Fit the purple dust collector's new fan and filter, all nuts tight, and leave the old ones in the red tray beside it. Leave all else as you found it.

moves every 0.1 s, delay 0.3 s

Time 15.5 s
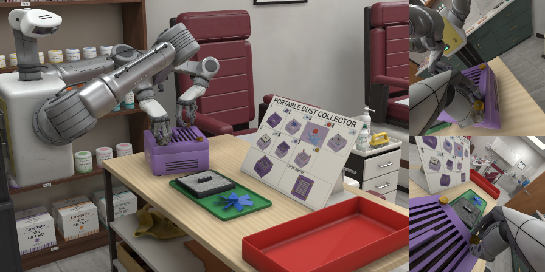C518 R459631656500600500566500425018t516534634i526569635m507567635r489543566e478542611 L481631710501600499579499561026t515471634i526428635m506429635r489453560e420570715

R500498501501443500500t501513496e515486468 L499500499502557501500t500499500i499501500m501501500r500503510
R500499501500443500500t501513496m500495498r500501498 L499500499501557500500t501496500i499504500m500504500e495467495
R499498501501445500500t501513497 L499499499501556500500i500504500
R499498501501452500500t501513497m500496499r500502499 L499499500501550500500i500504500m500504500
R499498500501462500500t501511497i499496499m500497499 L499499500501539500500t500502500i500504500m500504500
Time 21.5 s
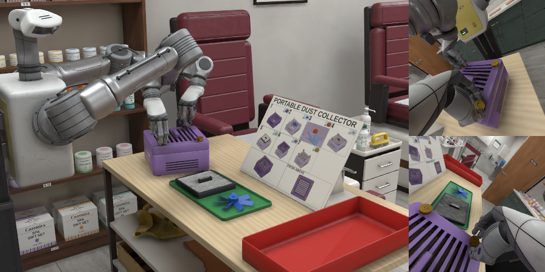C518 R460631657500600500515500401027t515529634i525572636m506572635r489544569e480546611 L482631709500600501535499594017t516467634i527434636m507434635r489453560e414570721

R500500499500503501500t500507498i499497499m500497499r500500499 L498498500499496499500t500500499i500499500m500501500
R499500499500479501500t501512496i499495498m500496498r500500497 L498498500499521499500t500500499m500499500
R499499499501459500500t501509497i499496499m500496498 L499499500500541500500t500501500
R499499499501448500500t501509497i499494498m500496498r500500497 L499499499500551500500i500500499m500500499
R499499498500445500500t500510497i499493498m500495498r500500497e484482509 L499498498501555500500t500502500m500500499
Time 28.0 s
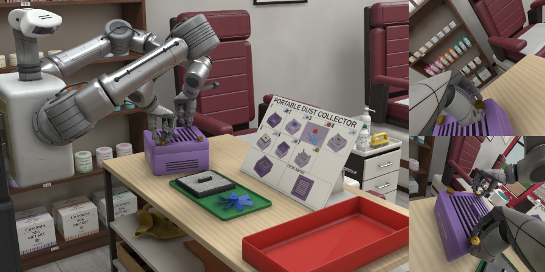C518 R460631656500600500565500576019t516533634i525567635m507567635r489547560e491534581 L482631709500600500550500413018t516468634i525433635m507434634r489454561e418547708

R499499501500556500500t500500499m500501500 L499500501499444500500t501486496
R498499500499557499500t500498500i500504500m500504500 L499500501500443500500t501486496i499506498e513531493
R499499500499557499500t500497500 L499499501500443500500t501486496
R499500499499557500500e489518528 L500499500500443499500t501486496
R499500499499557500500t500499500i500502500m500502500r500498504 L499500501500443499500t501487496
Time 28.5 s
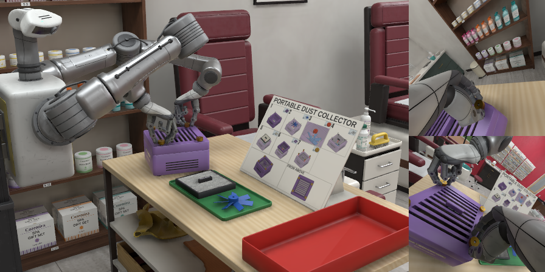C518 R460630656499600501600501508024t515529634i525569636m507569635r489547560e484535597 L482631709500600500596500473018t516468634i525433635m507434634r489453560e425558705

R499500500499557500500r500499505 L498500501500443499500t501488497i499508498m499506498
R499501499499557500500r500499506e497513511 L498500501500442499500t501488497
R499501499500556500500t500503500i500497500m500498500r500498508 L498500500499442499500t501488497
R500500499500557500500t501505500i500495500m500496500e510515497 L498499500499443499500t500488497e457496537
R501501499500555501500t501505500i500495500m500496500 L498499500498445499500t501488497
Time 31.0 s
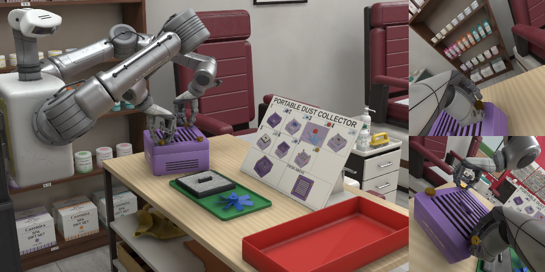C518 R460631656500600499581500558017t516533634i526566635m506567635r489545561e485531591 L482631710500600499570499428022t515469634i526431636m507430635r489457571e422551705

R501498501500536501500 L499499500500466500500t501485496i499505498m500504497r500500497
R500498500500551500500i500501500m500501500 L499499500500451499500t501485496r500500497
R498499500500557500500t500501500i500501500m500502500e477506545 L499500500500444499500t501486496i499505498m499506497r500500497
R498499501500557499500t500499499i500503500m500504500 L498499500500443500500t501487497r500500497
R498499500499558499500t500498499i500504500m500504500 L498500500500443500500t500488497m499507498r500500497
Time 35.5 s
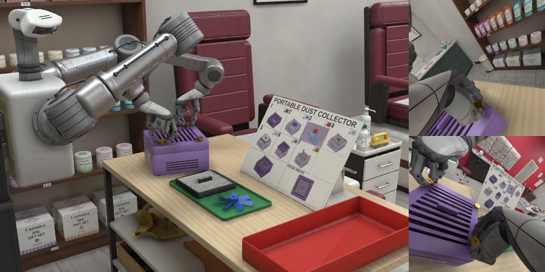C518 R460630657499600501599501488025t515529634i526570635m507570634r489546560e480533601 L482631709501600500600500494017t516466634i526433635m506433635r489455561e426560705

R499500498499558500500r500498506e504522509 L499499499499443499500t500488496
R499500498500558500500t500501501i500499501m500499501r500498509 L499499499499443499500t500488497
R500500499500558500500t500503501i500496501m500496501 L499499499499443499500t500488497i498507498e457495537
R500501498499556501500i500495500 L499499499499445499500t500488497
R500501498499550501500t501505500i500493500m500495500 L499499499499451499500t500488496
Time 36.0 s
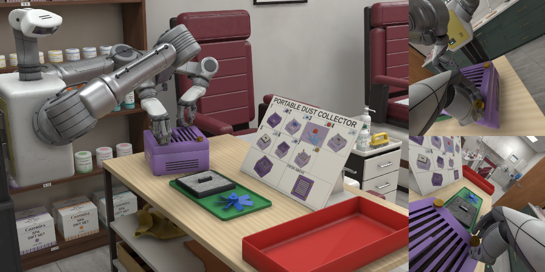C518 R460630657500600500539500408028t515529634i526573635m507572635r489544566e478543611 L482631710500600501555499583017t516466634i526432635m506433635r489454560e419570716

R500500499500538501500t501505500m500495500 L500499499499463498500t500492498i499505499m500504499
R500499499500514501500t500503499i499498499m500498499 L500498499499486498500t500497500i500502500m500501500
R500499499500489501500t500507498i499496498m500495497r500500498 L500498499499511499500t500499500i500499500m500499500
R500500500500466500500t501513496i499494497m500493496r500500497e486492514 L500499499500534500500t500500499
R499499499500451500500t501514496i499493498m500492497r500500497 L500499499500550500500t500501499i500499499m500499499
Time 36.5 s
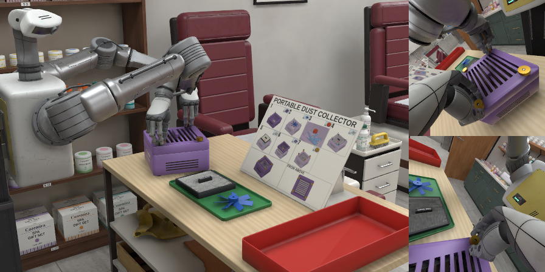C518 R460631656500600500458500409019t516533635i526567636m507569637r489543571e486552606 L482631710500600501477499597018t516466634i526432636m506433635r489454560e397565732

R499498499500445500500t501512496r500500497 L499498498500556500500t500502500m500499500
R499499499500444499500t501512496r500500497 L499498497501557501500t499504501i500498500m500497500
R499498499500444499500t500512497r500500497e489480501 L499498497502557501500t499504500i500496500m500496500
R500498499500443499500t500512497r500500497 L499498497502558501500i500497500m500496500
R500499499500444499500t500512497r500501497 L499498498501557501500t500502500m500498500r500502504
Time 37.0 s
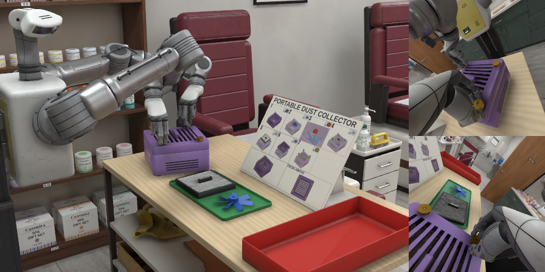C518 R460631657499600500532501405017t516534634i526567635m507569635r489543567e481547611 L482631710501600499549500587022t516468634i526430635m506430635r489454560e412569722

R500499499500444499500t501513496r500501497 L499499498501557501500m501500500r500501506
R500498499500444500500t501513496e509483475 L499499498502558501500r500501506e508473482
R500499499500444500500t501514496r500501498 L500499498502558501500t500498500i500501500m501502500r500501508
R500499499501444500500t501514496 L499499499502557501500t501495500i500504500m500505500
R500499499501446500500t501514496i499496499r500501499 L499499499501555500500t501495500
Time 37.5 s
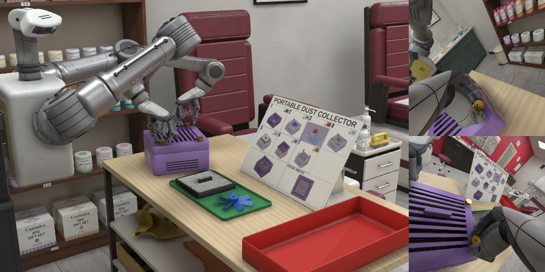C518 R460631656500600500598500481017t516533634i526566635m507567635r489544563e479537606 L482631710501600499600499502029t515472634i526427635m506426635r489455565e425565707

R500499499501453500500t501514496r500502499e522499457 L499499499501549500500t501495500i500504500m500505500
R500499499501465500500t500510497i499497499m500496498r500501499 L499499499501537501500t500501500i500504500m500505500
R500498500500488500500t500503499i500499499m500499499r500499500 L498499499500514501500i500504500
R501498500500512500500t500499500i500500499m500500499 L499499500500489500500t501496499i499500500m500501500
R501498500500535501500m500501500 L499499501500466499500t501489498i499502499m500503498r500500498
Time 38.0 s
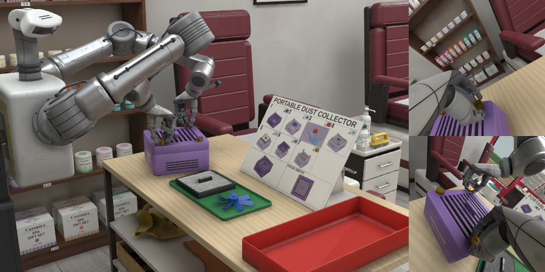C518 R460631656500600500572500569018t516533634i525566635m507567635r489546561e488532586 L482631709501600500559500419021t515469635i526431635m507432635r489456571e421548706

R500498500500550501500t500499500i500501500 L499499500500451499500t502485496i499504498m500505497r500500497
R499499500500557500500e477506546 L499500500500444500500t502484496m500506497r500500497
R498499500499558499500t500498499i500504500m500503500 L499500500500443500500t501485496i499505498m499507497r500500497
R498499500499558499500t500497500i500506501m500505500r500499504 L499500500500443500500t501486496i499506498m499508497r500500497
R499500499499558500500r500499506 L499500500499443500500t501487496i499507498r500500497
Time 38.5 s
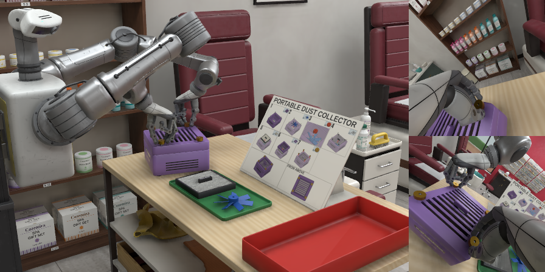C518 R460630656499600500596501529022t515529634i526567635m507569635r489545561e485533592 L482631709501600500589500454018t516467634i526433635m507433635r489456569e423553705

R499501499499557500500t500499500r500500507 L498500499499443499500t501487496r500499497
R499501499499557500500i500501500r500500506e498522516 L498500499500443499500t501487496r500499497e484515524
R499500499499558500500t500501500i500501500r500500504 L498500500500443500500t501487496r500499497
R499500498500557500500t500503500i500497500m500498500r500499503 L499500500499443499500t500487496r500499497
R500501499500557500500t501505500i500494500m500495500 L499500500499443499500t500487496
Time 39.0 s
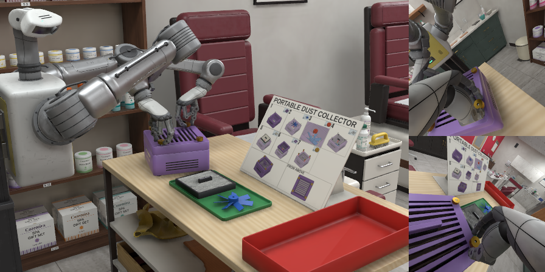C518 R460630657500600500573500431030t515527634i526573636m507574635r489544567e478540609 L482631709500600501584499554017t516466634i526432635m506433635r489456564e424569709

R500501499500556501500 L499499499499445499500t500487496r500499498
R500501499500549501500t501504500i500494500m500495500e517515487 L499499499499451499500t500487496r500499499
R500500498500537501500t500503500i500499499m500500499 L499499499499463498500t500491498i499505499m500505498
R500500499500513501500t500503500 L499499499499487498500t500497500i500501500m500501500r500500501
R500500499500489501500t500502499i499495499m500497499 L499499499499511499500t500500499i500499500m500499500r500501501
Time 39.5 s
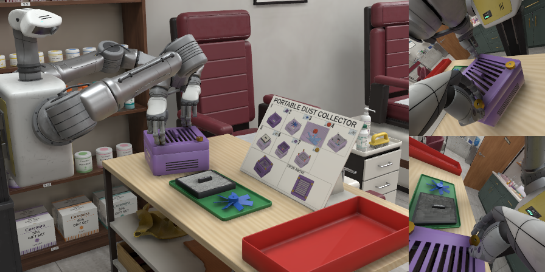C518 R460631657501600500479500402022t515532634i526569636m507570636r489543571e483550609 L482631710499600501499499600017t516466634i526432635m506433635r489454561e405568728

R500500499500466500500t500507498i499492499m499494499r500501498 L500499499500534500500t500500499m500499500
R499499499500450500500t501512497i498489498m499492498r500500497 L499499499500549500500t500501500i500499500m500499500
R499499499500444500500t501512496i498490497r500500497e482484513 L499498498500556500500m500499500
R499499499500443500500t501512496r500500497 L499498498501557501500t499504500i500497499m500497499
R499499499500443499500t500512496r500500497 L499498498502557501500i500496500m500496500
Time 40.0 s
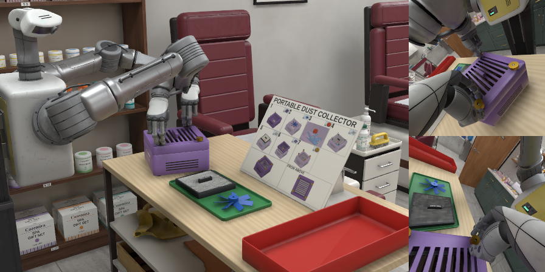C518 R460631656500600500490500401018t516534634i526567636m507568635r489544570e484551608 L482631710501600500510500600020t516467633i526430635m506432635r489454561e402568730

R500499499500443499500t500512497r500500497 L499498497502557501500i500498500m500497499
R500499499500443500500t500512497i499493498r500500497e500480487 L499498497502557501500m500498500r500501502e526486467
R500499499500443500500t500512497r500501497 L500498498502557501500t500501500r500501505
R500499499501444500500t500513496r500501497 L499498499502557501500i499500500r500502507
R500499499501444500500t500514496 L499499499502557501500t500499501i499501501m501501501r500501508
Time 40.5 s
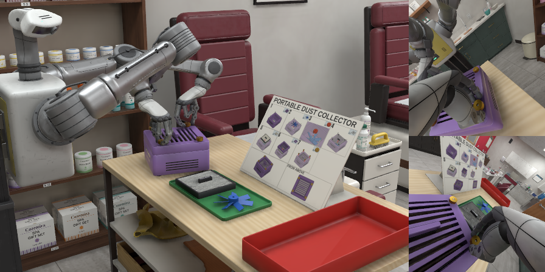C518 R460631656500600500581500442017t516534634i526566636m506567635r489543565e478541610 L482631710501600499591499542028t515471634i526427635m506427635r489454561e423569711

R500499499501444500500t500514496r500501498e520490461 L500499499502557500500t500497501i500503501m501504501
R500499499500446500500t500513496 L499499499501556500500t501496500i500504500m500505500
R500499499500452500500t500513496r500501499 L499499499501549500500t501495500i500506500m500506500
R500499499501463500500t500514496r499502499 L499499500501538500500t500498499i500502499m500501499
R500499499501480500500t500514496 L499499500501521500500t500494499i500502499m500502499r500500499
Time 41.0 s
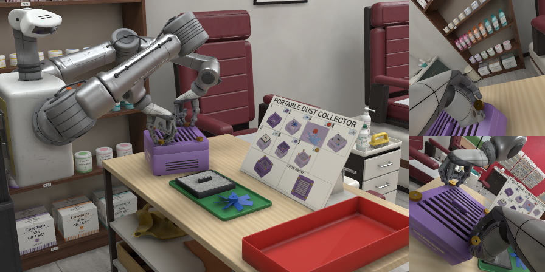C518 R460631656500600499591500542017t516533634i526565635m506566634r489545561e484533595 L482631709501600500582499442025t515470635i526429636m507429636r489456571e424554705

R500499500501493500500t500514496 L499499500500507500500t501489497i499504498m500504498r500500497
Rt500514496 L499499500t501485496i499506499m500506498
Rt500514496 Lt501486496i499506499r500500497
R501499500500504501500t500510498i499496499m500497499 L498498500500498500500t501486496m500506498r500500497
R501499500500510501500t500503500i500499500m500499500 L499499500500491500500t501489497m500505498r500500497e506505495
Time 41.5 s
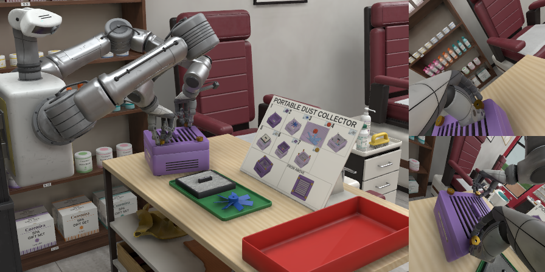C518 R460631656501600500563500578017t516533634i526565636m506566635r488547560e491533581 L482631709500600500547500412019t516467634i525433635m507432635r489456569e418546708

R500498500500520500500t500499500i500501500m500501500 L499499500500481500500t501490498i499504499r500500497
R500498500500537500500e484498533 L499499500500465500500t501488497r500499497
R500499500500550500500i500501500m500501500 L499499500500451500500t501486496i499505498m499505498r500499497
R499499500499556500500t500500499i500501500m500502500e477505545 L499499500500444500500t501486496m499506498r500499497
R499499500499558500500t500499499i500503500m500504500 L499499500500443499500t501486496
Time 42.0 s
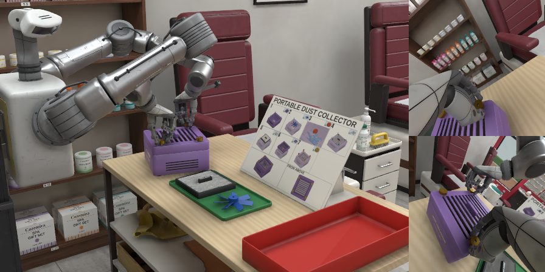C518 R460630656500600500577500563020t515531634i527567636m506567635r488547560e490533584 L482631709500600500564500424018t516467634i526434635m507433635r489456565e420547706

R499499500499558499500t499497499i500506499m500505500r500498504 L498499499500444499500t501487496r500499498
R498500499499558499500t499496500i499506499r500499505 L498499499500443500500t500487496i499506498
R498500499499558500500t500498501i499504500r500499506 L499500499499443500500t500487496r500498499
R499500499500557500500t500500501r501499506e499521515 L499500499499443499500t500487496
R500500498500557500500t500502500m501501500 L498499499500443499500t500488496
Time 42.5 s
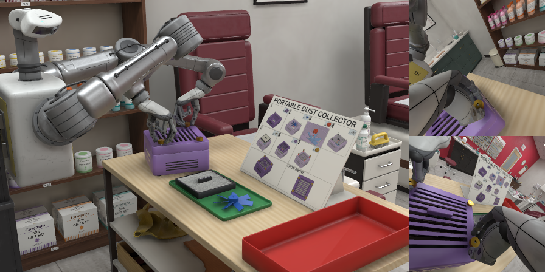C518 R460630657500600500594500467027t515528633i526571635m506572635r488546562e480536604 L482631710500600501599499515017t516466634i526433635m506432635r489455561e426563706

R499501498499558500500t500503500i500498500m501499501r501498505 L498499499500443499500t500489496e465501536
R500501499499558501500t501505500i500495500m500496501r500499503 L499499499499443499500t500488496
R500501499500556501500i500495500 L499499499499445499500t500488496
R500500498500549500500t501505500i500495500m500494500 L499499499499451499500t500488497
R500500498500537500500t501504500i500500499m500495499e513510488 L500498499499463498500t500492498i499505499m500505498
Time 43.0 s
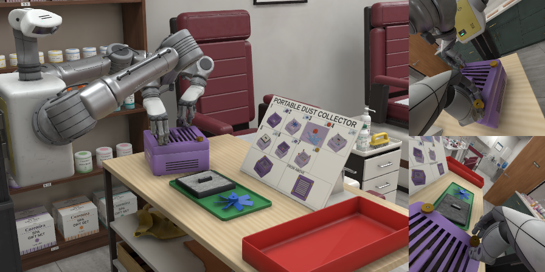C518 R460630657501600500518500402028t515528634i525572636m507573635r490544571e480547611 L482631710500600502537499593017t516466634i526433635m506432635r489453560e414570720

R500500499500513501500t500500499i500499500m500499500 L500498499499486498500t500498500i500501500m500501500
R500500499501489501500t500505498i500497499m500497498r500500499 L500498499499511499500t500500499i500499500m500499500
R500500499501466501500t501511497i499493499m500494497r500500497 L500498499499534499500
R500499499500451500500t501514497i499492498m500493497 L500499499500550500500t500501500m500499500e549511467
R500499499500445499500t501513497r500500497e482483513 L499498498501556500500i500500499
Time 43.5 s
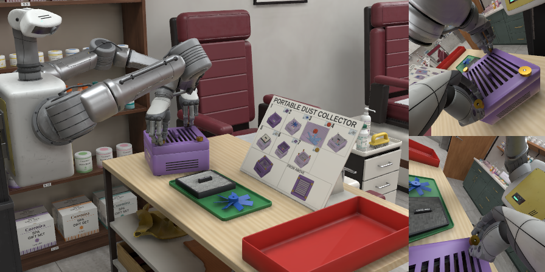C518 R460631656500600500462500407021t515531634i526569635m507568636r489544572e487553606 L482631710500600501480499598018t516467634i526432635m506432636r489453560e396566733

R500499499500444499500t501512497r500500497 L499498497501557500500t499504500i500497499m500497499
R500499499500443499500t501512497r500500497 L499498498501557501500m500497499
R501499499500443499500t501512497r500500497 L500499498502558501500
R501499499500444500500t501512497r500501497 L501499497502558501500i500499501r500502504
R500499500500444500500t501513496r500501497e504481482 L500499497502557501500t500501501i499499501r500503507
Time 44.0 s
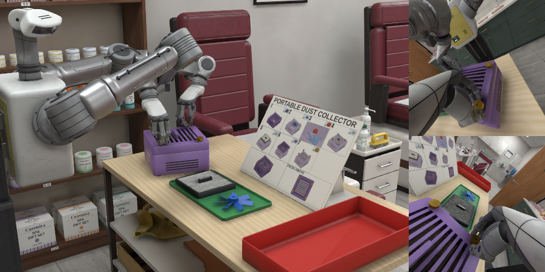C518 R460631656500600500551500414018t516534634i526568636m507567635r489544567e480546611 L482630710502600499566500575024t515469634i526429634m506429635r489453560e416569718

R500499500500444499500t501514496r500501497 L499499498502557501500t500501501m501500501r500503507
R500499500501444499500t501514496r500501497 L499499499502558501500i499501500m501501500r500502507
R500499500501444500500t501514496m500495498 L499499500502558500500t501497500i500504500m501504500
R500499500500446501500t501514496r500501499 L499499500501555500500t501495500i500504500m500505500r500500503e489467500
R500499500500453500500t501514496r500501499e522500457 L499499499501548501500i500504500m500505500
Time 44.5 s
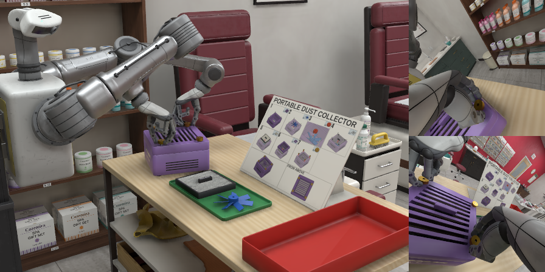C518 R460631656500600499600500502018t516532634i526566635m507566635r489545562e480536603 L482631709501600499598499480029t515471634i525427635m506427635r489456567e426561706

R500499500501464500500t501510497i499496499m500497499 L499499499501536501500t500501500i500504500m500505500
R500499500501487500500t500503500i500499500m500499500 L499499500500513500500t500500499i500502500m500501500
R500498501501512501500t500499500i500501500m500501500r500499501 L499499500500489499500t500494499m500502499r500500499
R500498501501536501500e486499530 L499500501500466499500t501488497i499503498m500504497r500500497
R499499500500551501500t500500499i500501500m500501500 L499499500500450500500t501485496i499505498m500507497
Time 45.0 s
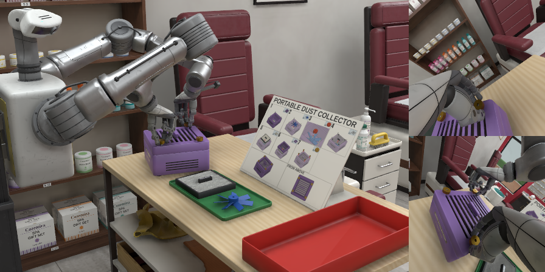C518 R460631656501600499567500574018t516532634i526567635m507566635r489546560e490534583 L482631709500600501552501415021t515469634i526432635m507432636r489457571e420546706

R498499500500557500500i500502500m500502500 L499500500500444500500t501487496r500500497
R498499500499558499500t500498500i500504500m500504500e479510542 L499500500500443500500t501487497i499506499r500500497
R499500500499558499500t499496500i500504500m500504500 L498499500500443499500t500488497r500500497
R499500500499558500500m500503500 L498499500500443499500t500488497r500500497
R499500499500557500500t500499500i500503500m500503500r500499503 L499500500499443500500t500488497i499506498r500499497
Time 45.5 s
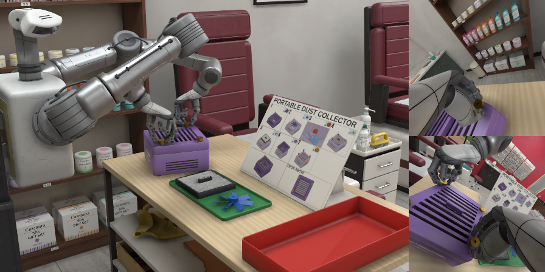C518 R460630656500600501600500508023t515529634i526568635m507568635r489545561e484534597 L482631709500600501596500473018t516466633i525433635m507432635r489457568e425556704

R499500498500557500500t500501500i500502500r500499506e499521515 L499500500499443500500t500488497r500499497
R499501498499558500500r500498507e498514511 L498500500499443499500t500489497r500499497
R499500499499558500500t500503500i500497500m500498500r500499507e501512506 L498500500499443499500t500489497i499507498m499508497
R499500500500558500500t501505500i500495500m500495500 L499500500499442499500t500489497r500499498e456497538
R500501499501556501500t501505500i500495500r500500503 L499500499499444499500t500489497
